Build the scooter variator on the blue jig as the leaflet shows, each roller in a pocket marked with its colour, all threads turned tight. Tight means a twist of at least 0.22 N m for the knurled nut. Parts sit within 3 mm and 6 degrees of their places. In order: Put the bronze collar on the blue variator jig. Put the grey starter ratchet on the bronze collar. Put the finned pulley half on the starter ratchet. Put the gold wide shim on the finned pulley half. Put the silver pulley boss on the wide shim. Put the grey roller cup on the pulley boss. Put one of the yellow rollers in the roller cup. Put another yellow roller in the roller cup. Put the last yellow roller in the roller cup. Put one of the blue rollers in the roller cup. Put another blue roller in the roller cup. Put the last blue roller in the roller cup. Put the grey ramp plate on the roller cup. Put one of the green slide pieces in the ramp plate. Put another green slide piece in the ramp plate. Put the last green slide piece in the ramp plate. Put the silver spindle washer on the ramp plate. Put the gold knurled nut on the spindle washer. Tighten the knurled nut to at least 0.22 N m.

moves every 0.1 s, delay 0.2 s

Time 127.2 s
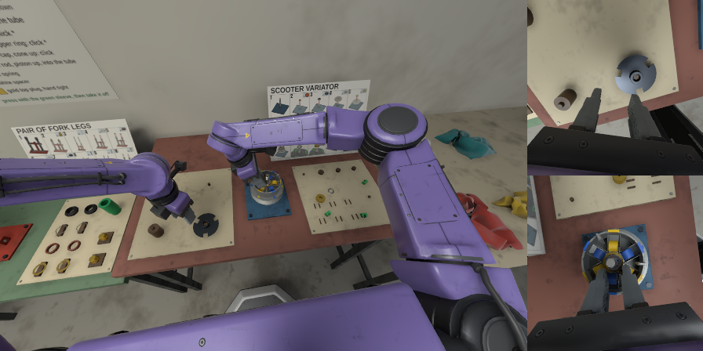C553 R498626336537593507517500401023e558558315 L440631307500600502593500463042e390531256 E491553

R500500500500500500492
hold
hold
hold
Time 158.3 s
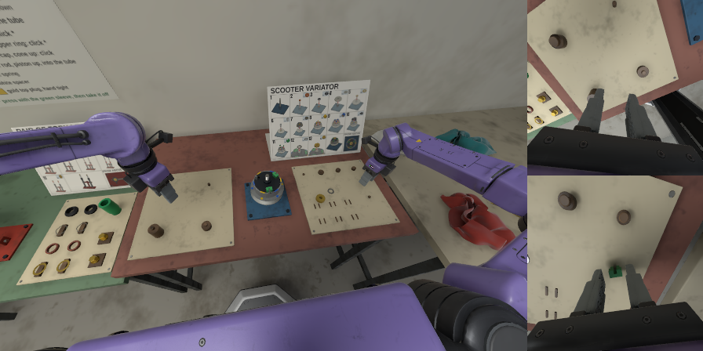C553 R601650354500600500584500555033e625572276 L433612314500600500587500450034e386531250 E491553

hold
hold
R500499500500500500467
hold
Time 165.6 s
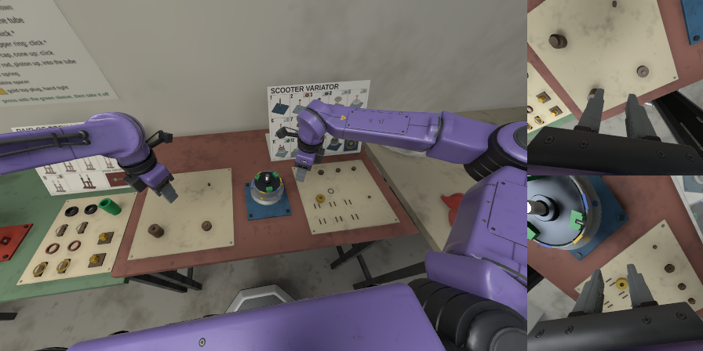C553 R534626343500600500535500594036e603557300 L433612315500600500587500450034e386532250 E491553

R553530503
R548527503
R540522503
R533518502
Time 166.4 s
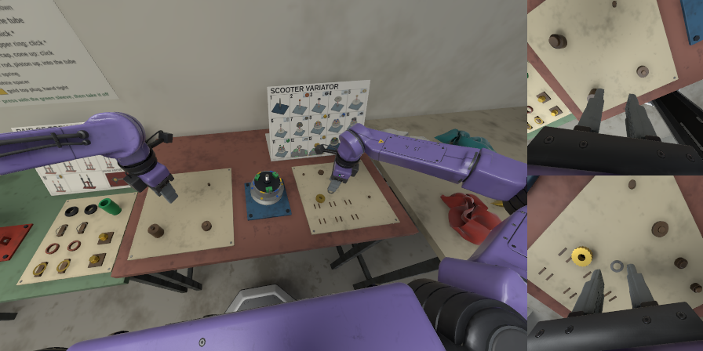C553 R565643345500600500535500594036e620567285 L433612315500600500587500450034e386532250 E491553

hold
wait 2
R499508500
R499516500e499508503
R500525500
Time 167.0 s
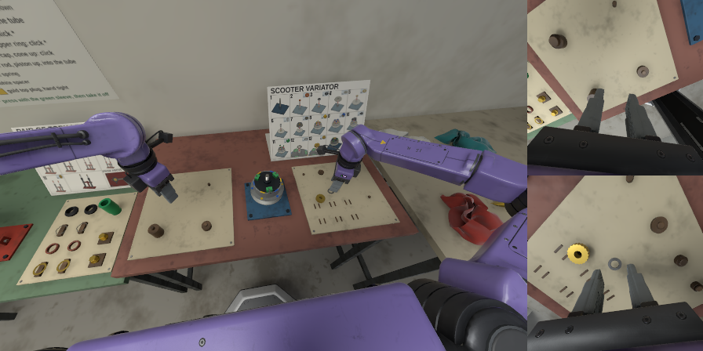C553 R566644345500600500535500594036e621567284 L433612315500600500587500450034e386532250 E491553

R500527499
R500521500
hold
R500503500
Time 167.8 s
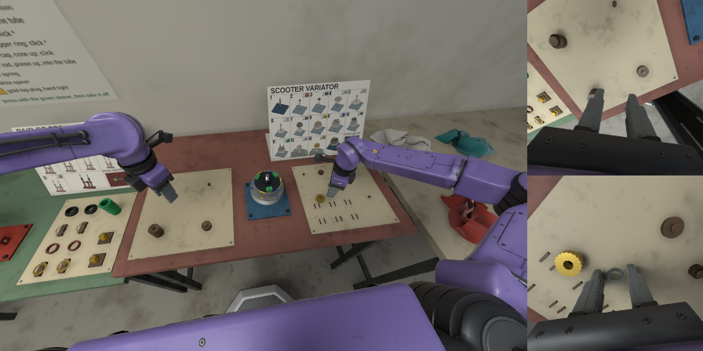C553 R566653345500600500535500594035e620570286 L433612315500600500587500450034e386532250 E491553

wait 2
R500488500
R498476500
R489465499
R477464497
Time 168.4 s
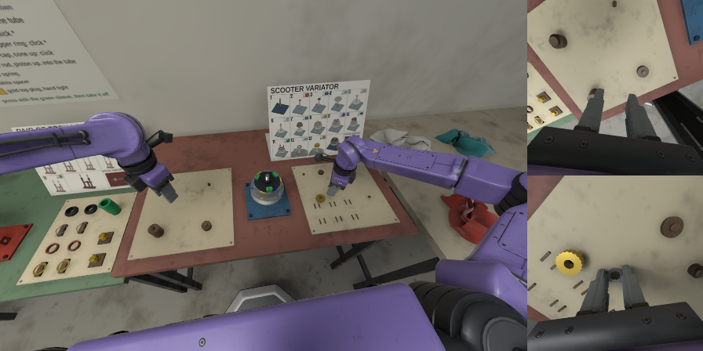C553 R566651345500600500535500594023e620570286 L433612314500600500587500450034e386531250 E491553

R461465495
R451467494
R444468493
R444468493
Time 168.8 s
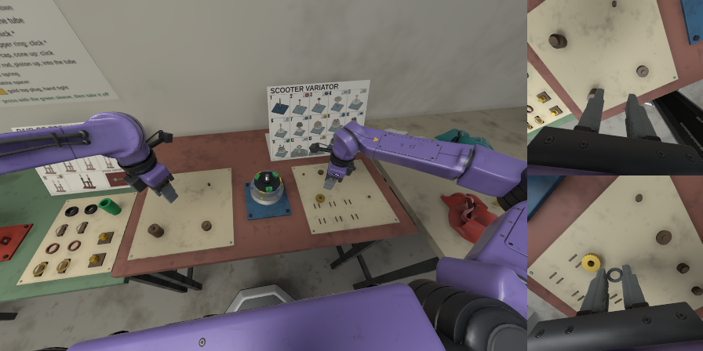C553 R557639344500600500535500594023e618566287 L433612315500600500587500450034e386531250 E491553

R443467493
R444467493
R443468493
R444469493
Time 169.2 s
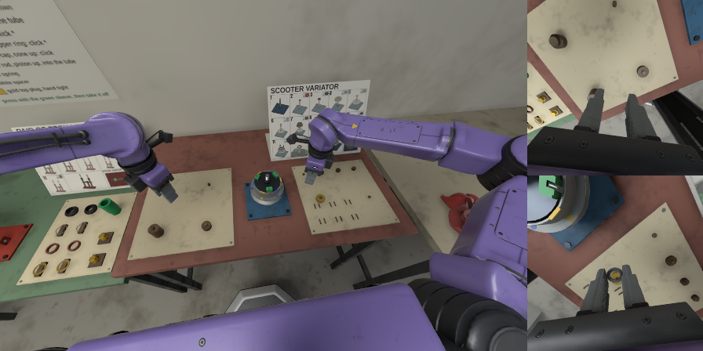C553 R537628341500600500535500594023e609560296 L433612315500600500587500450034e386531250 E491553

R446472493
R449476494
R455484494
R461492495
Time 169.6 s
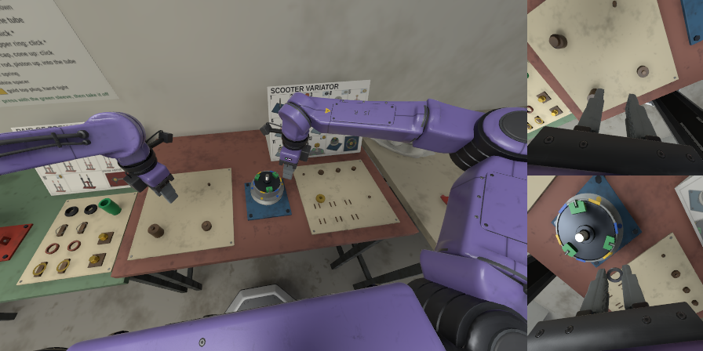C553 R518617339500600500535500594023e596553304 L433612315500600500587500450034e386531250 E491553

R471498496e477502510
R479500498
R488500499
hold
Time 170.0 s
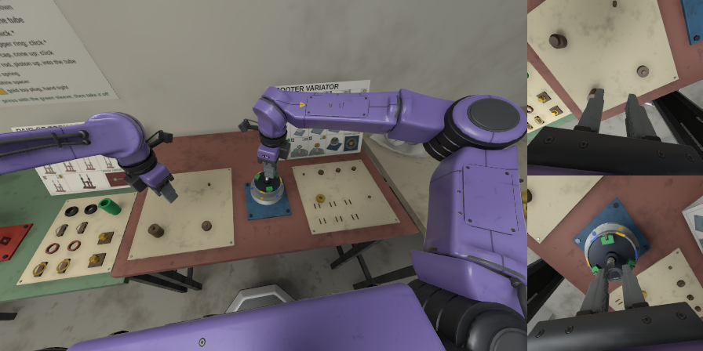C553 R505614337500600500535500594023e584551308 L433612315500600500587500450034e386531250 E491553

hold
hold
R501503500
R501506500
R501510499
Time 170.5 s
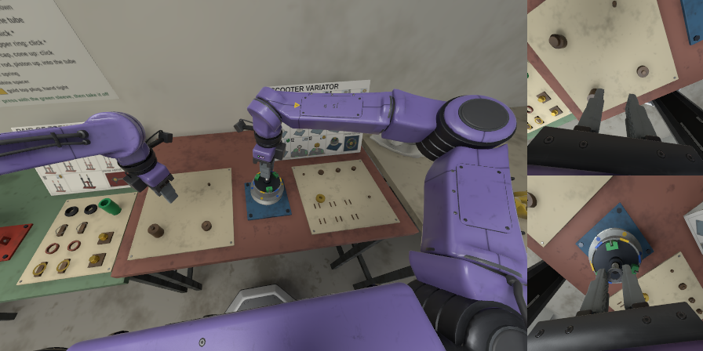C553 R503614337500600500535500594023e582551309 L433612315500600500587500450034e386531250 E491553

R500512499
R500513499
R500513500
R500513500
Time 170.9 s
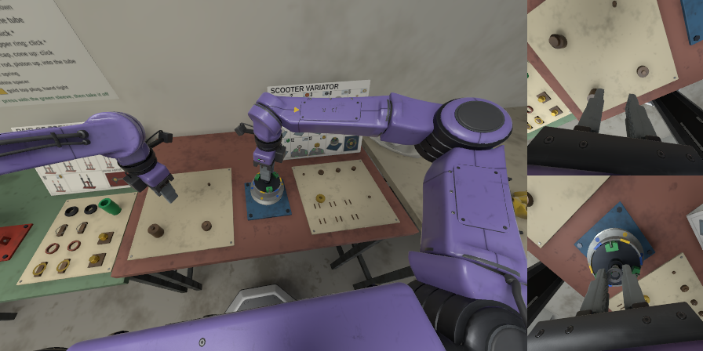C553 R503617337500600500535500594023e582553310 L433612315500600500587500450034e386531250 E491553

R500512500
hold
hold
hold
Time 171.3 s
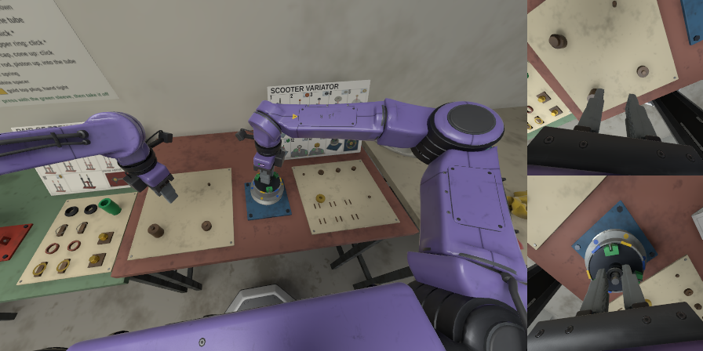C553 R503622337500600500535500594023e582555310 L433612315500600500587500450034e386531250 E491553

R500500500
hold
R500500500500500500510
R500500500500500500509
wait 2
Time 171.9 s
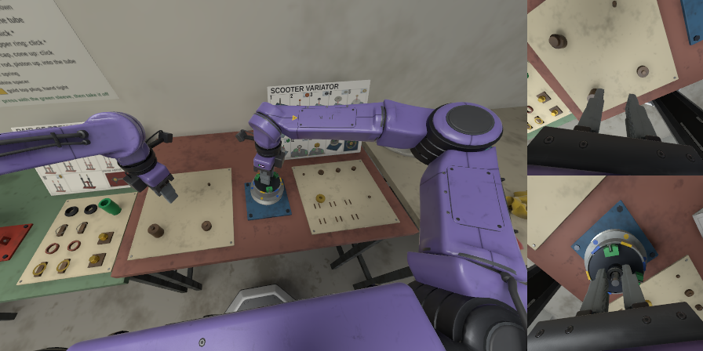C553 R503622337500600500535500594033e582555311 L433612315500600500587500450034e386531250 E491553

R501498500
R503490500500499500500
R506480500500498500514
R510475499500495500500
R516478499500493500500
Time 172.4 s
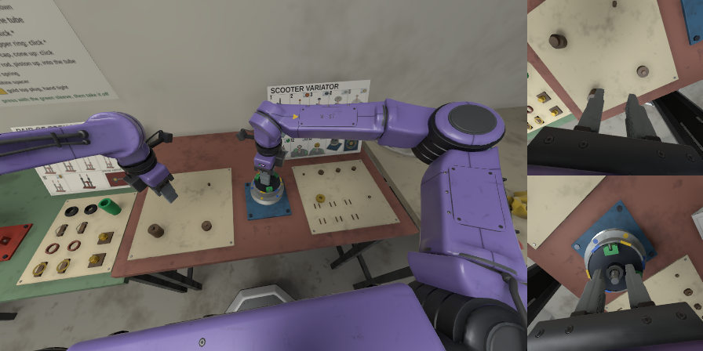C553 R503621337500600500535500594032e582555310 L433612314500600500587500450034e386531250 E491553

R523491498500489500500
R531504499500487500500
R540516499500483499500
R546523499500480499500
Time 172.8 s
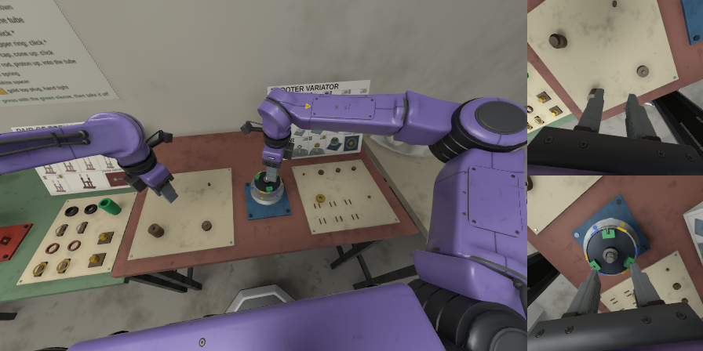C553 R509615336500600500526500597046e587551308 L433612315500600500587500450034e386532250 E491553

R550528498500478499500
R551532498500477500500
R551534497499477500500
R550535498499478500500
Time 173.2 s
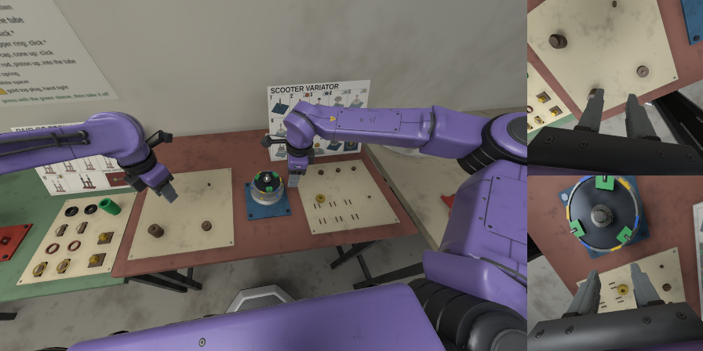C553 R525623336500600501502499600046e599554302 L433612315500600500587500450034e386532250 E491553

R547533498500479499500
R543530498500481499500
R537525498500484499500
R530520499500487500500
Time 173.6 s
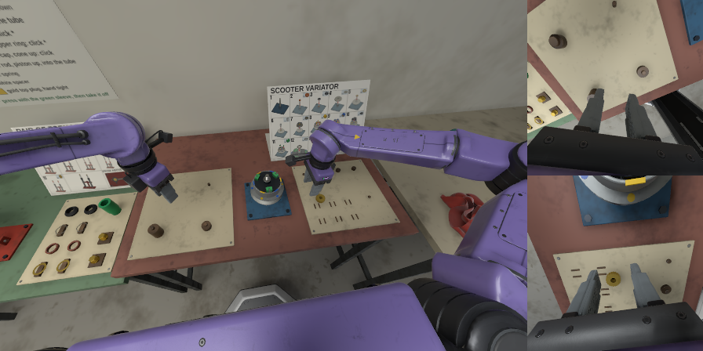C553 R542635335500600500475500597046e611560294 L433612315500600500587500450034e386532250 E491553

R521514499500491500500
R513509500500494500500
R506504500
hold
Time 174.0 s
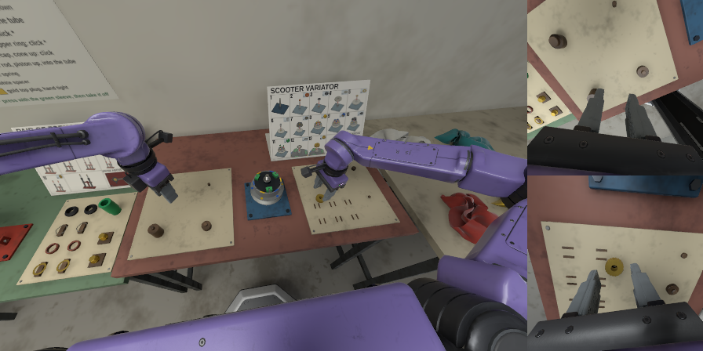C553 R552642335500600500460500592046e618564287 L433612315500600500587500450034e386532250 E491553

hold
hold
R500505499
R500511499
R500518499
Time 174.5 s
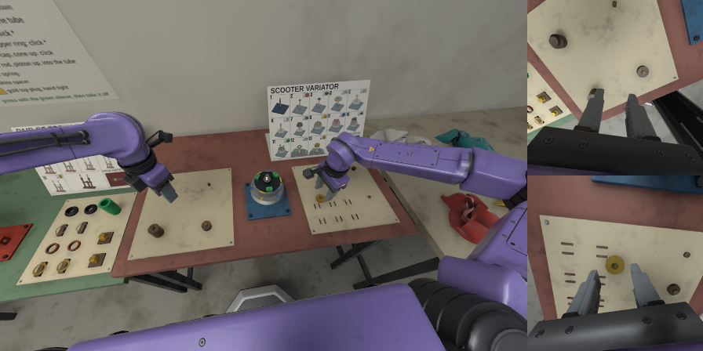C553 R553642335500600500459500591046e618565287 L433612315500600500587500450034e386531250 E491553

R500521500
R500520500
R500516500
R500510500
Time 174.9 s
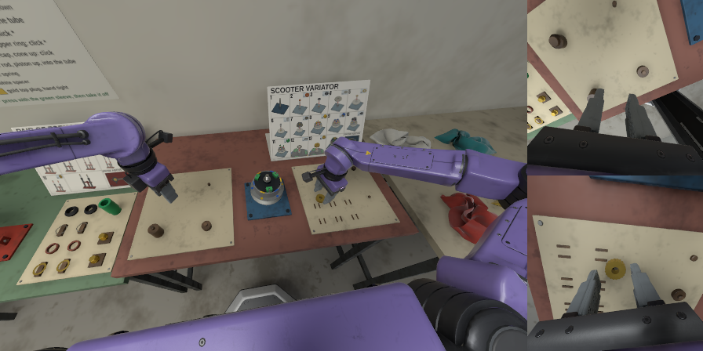C553 R553647335500600500459500591046e618566288 L433612315500600500587500450034e386531250 E491553

R500506500
hold
hold
hold
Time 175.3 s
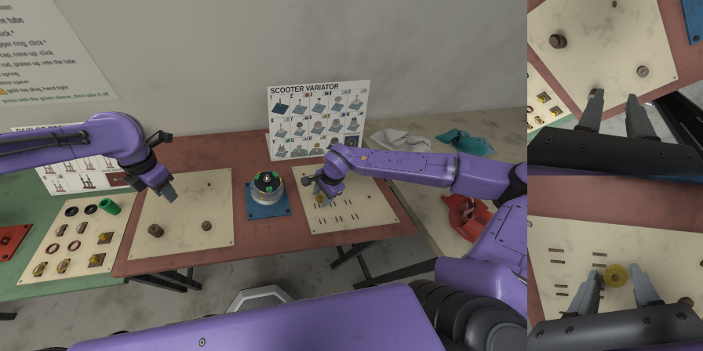C553 R553652335500600500459500591046e617567289 L433612315500600500587500450034e386531250 E491553

R500500500500500500460
R500500500500500500460
R500500500500500500460
R500500500500500500490
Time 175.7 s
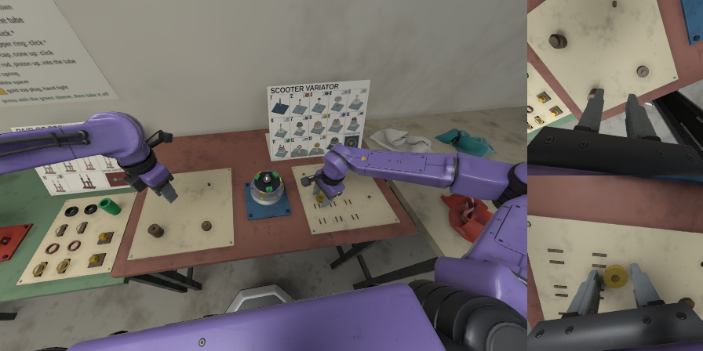C553 R553652335500600500459500591033e617567289 L433612315500600500587500450034e386531250 E491553

R500500500500500500490
R500500500500500500490
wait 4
R500488500
R499476500500499500500e503497495
R493466500500496500500
R486466500500491500500
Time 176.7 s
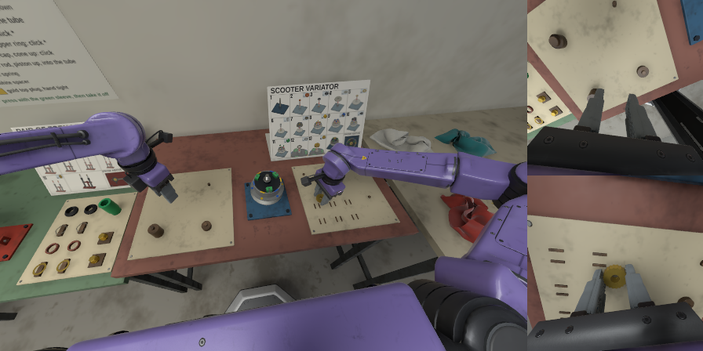C553 R553650335500600500459500591032e617567288 L433612314500600500587500450034e386531250 E491553

R476467500500486499500
R469469501500482499500
R465470502500479500500
R464470501499478500500
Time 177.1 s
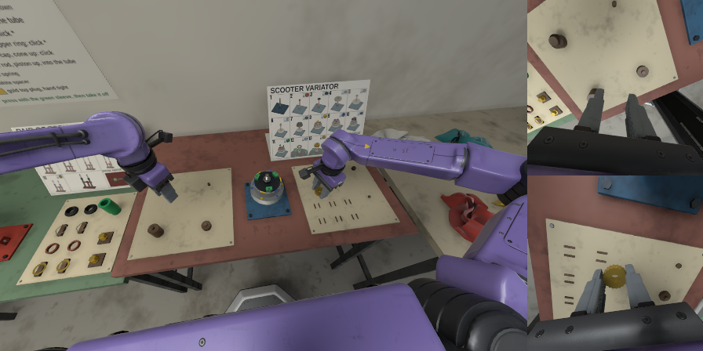C553 R548638335500600500449500586032e616563289 L433612315500600500587500450034e386531250 E491553

R463470501500478501500
R463469501500479500500
R463470501500479501500
R464471502500479500500
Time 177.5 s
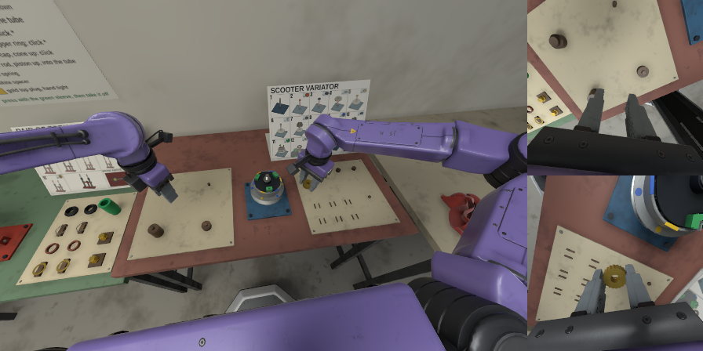C553 R535628335500600500428500570032e608557295 L433612315500600500587500450034e386531250 E491553

R464474501500478500500
R464477501500478500500
R463481501500478501500
R463485502500479501500
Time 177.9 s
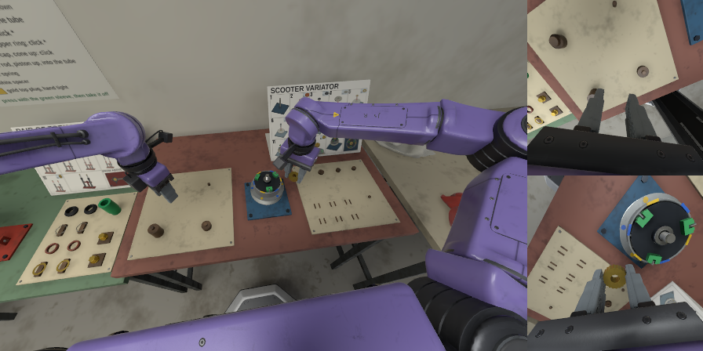C553 R523618336501600500413500548032e599550300 L433612315500600500587500450034e386531250 E491553

R464491502500479500500
R466495501500480500500
R472498500500483500500
R479498500500488501500
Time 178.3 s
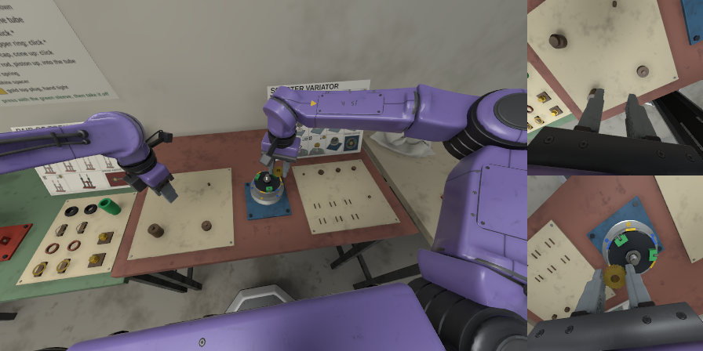C553 R510613336501600500403501524032e588547305 L433612315500600500587500450034e386531250 E491553

R489499501500493501500
hold
R499500500
hold
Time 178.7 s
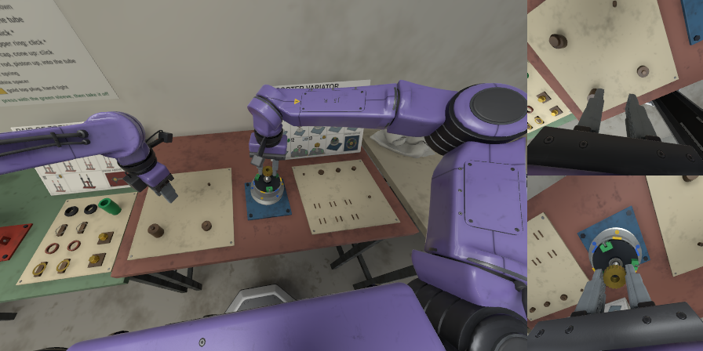C553 R503613337500600500401500510032e581546307 L433612315500600500587500450034e386531250 E491553

hold
R500501500
R501504500
R501507500
R500509500
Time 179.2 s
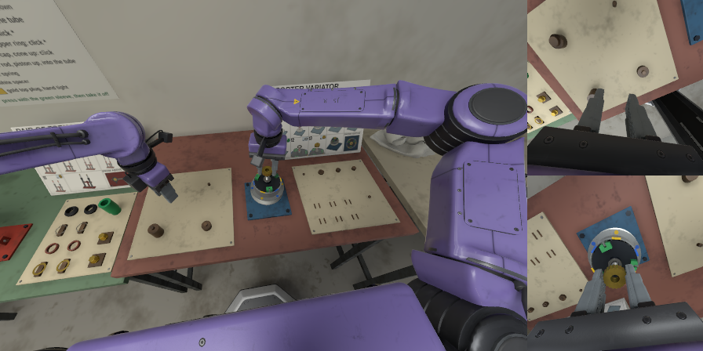C553 R503613337500600500400500510032e581546307 L433612315500600500587500450034e386531250 E491553

R500510500
R500510500
R500510500
R500509500
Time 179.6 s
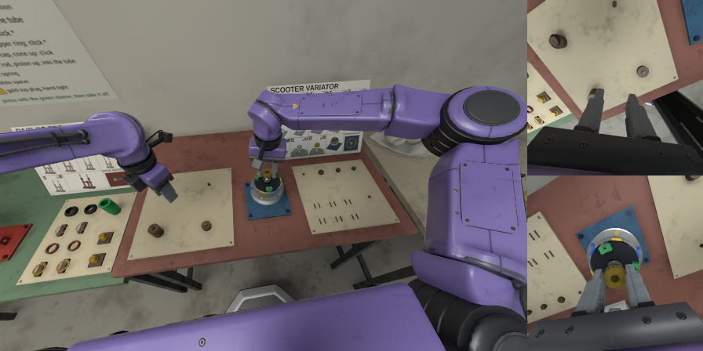C553 R503616337500600500401500510032e581547308 L433612315500600500587500450034e386531250 E491553

R500506500
hold
hold
hold
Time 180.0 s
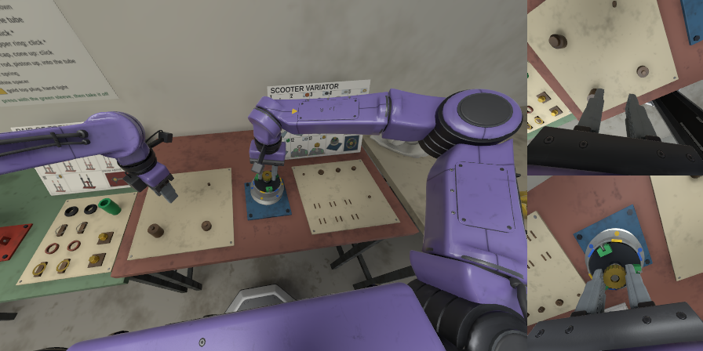C553 R503619337500600500401500510032e580549309 L433612314500600500587500450034e386531250 E491553

hold
R500500500501522500500
R500500500501545500500
R500500500500563500500e502506502
R500500500500567500500
R500500500500567500500
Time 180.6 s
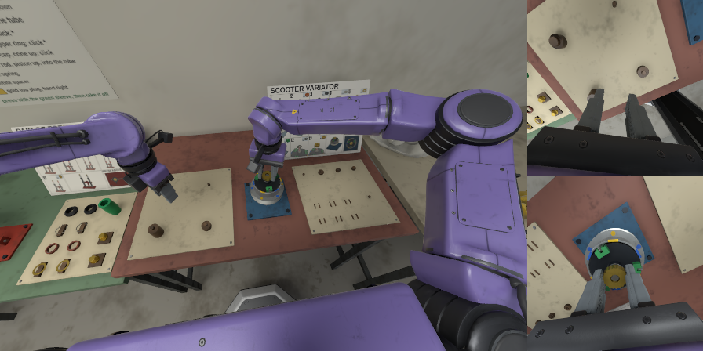C553 R503619337500600500405500531032e581549309 L433612315500600500587500450034e386531250 E491553

R500500500500567500500
R500500500500567500500
R500500500500567500500
R500500500500567500500
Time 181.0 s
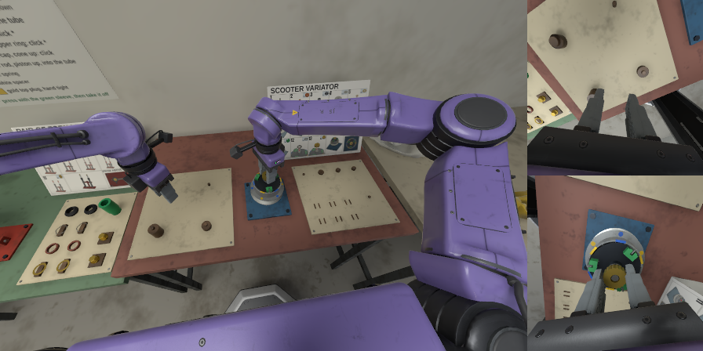C553 R503620337500600500457500590032e581551309 L433612315500600500587500450034e386531250 E491553

R500500500500567500500
R500500500500567500500
R500500500500567500500e503509502
R500500500500567500500
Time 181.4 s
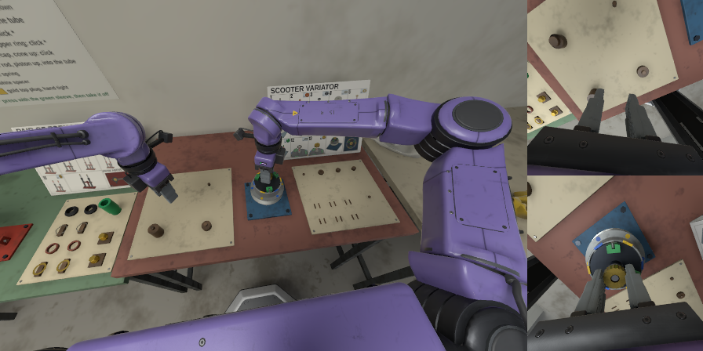C553 R503620337500600500536500593032e582552310 L433612315500600500587500450034e386531250 E491553

R500500500500567500500
R500500500501567500500
R500500500501567500500
R500500500500567500500
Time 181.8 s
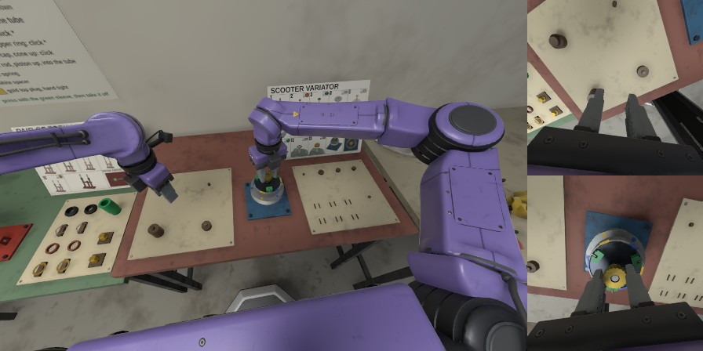C553 R503620337500600500593500538032e582555310 L433612315500600500587500450034e386531250 E491553

R500500500500567500500
R500500500500567500500
R500500499500567500500
R500500499500567500500
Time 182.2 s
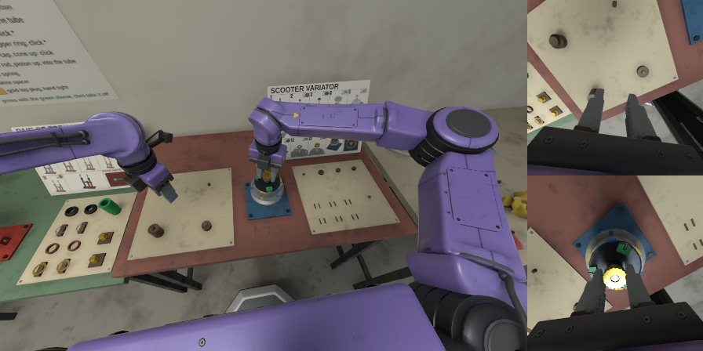C553 R503620337500600500591500459032e583557311 L433612315500600500587500450034e386531250 E491553

R500500500500567500500
R500500499500567500500
R500501499500564500510
R500501499500545500500
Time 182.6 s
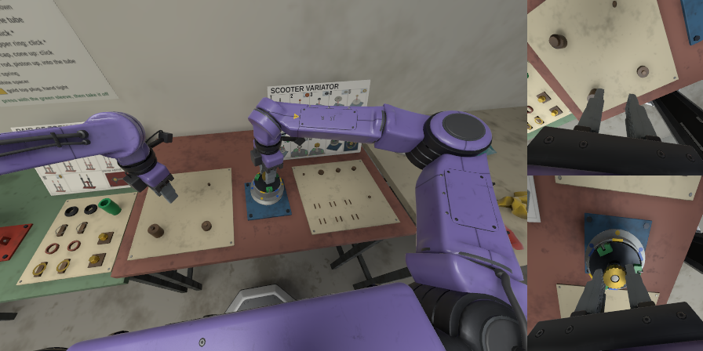C553 R503620337500600500532500405032e583560311 L433612314500600500587500450034e386531250 E491553

R500500500500523500500
hold
R500500500500497500500
R500500500500478500500
